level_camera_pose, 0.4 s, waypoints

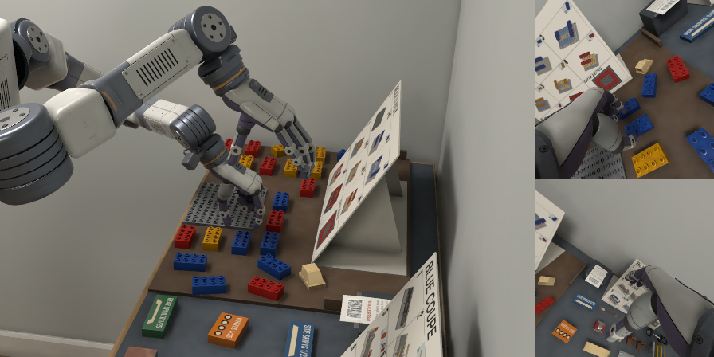R 15 519 1073, 0 100 0, 98 0 -18, 96, tips 15 -12 123, 21 106 124, 4 106 125, -13 107 122, -28 104 102. L -34 809 1391, 0 100 0, -99 0 14, 28, tips 15 -17 124, 15 -76 126, 7 -44 74, -10 -40 66, -22 -39 60. Base. Camera 1742, 1 45 89, 100 -2 0
R504630518500600500598500482096t500500500i500500500m500500500r500500500l500500500 L491702598500600500401500514028t500500500i500500500m500500500r500500500l500500500 B500500500

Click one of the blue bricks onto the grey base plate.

L491705598500600500401500514028t500500501m500501500
